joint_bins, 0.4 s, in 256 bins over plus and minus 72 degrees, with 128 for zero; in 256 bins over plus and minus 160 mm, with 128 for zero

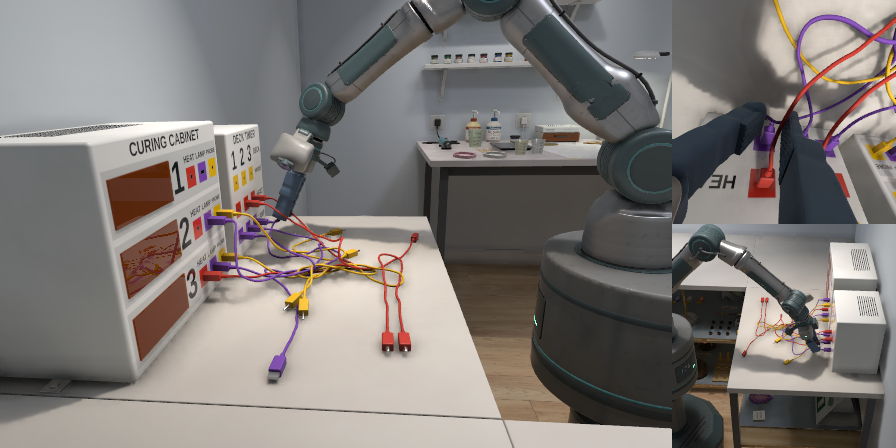R joints -9 36 91 26 36 -31, 691 174 64, 28 30 -91, -40 90 18, 21. Torso joints 38. Base. Camera 164 904 314, 45 -84 -30, -88 -47 -3

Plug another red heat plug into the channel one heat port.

128 130 128 129 126 127 59 128 128 128 128
